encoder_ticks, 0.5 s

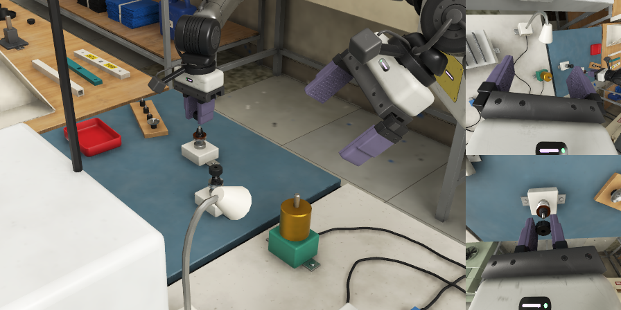R joints 91 26 -102 93 90 -78 -159, 544 -88 907, 0 0 -100, 72 -70 0, 25. L joints 13 74 28 137 82 -95 -115, 377 408 1152, 68 -7 -73, 27 -90 34, 94. Torso joints 285. Base. Camera 540 1034 1490, -5 -85 -52, -100 5 1
3087,2341,887,3107,3076,1155,242,25,2200,2894,2363,3607,2980,964,734,94,285,0,0,2048

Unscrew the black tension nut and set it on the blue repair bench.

3085,2327,892,3078,3081,1151,239,21,2200,2895,2362,3606,2980,965,733,94,285,0,0,2048
